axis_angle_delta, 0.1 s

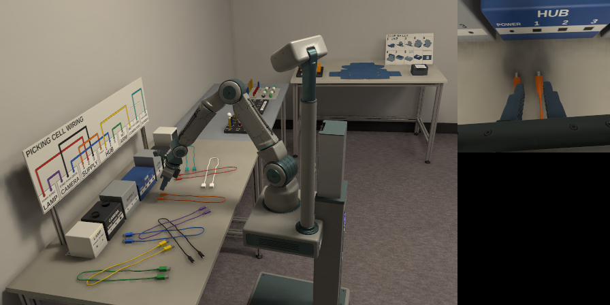R 611 40 59, 45 6 -89, 16 -99 1, 26. Base. Camera -282 1405 980, 34 -83 -44, -94 -34 -8

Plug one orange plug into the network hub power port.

position: 0.4 -0.4 -1.4; rotation: -0.62 0.34 -0.70 0.7
base: 0.0 0.0 0.0
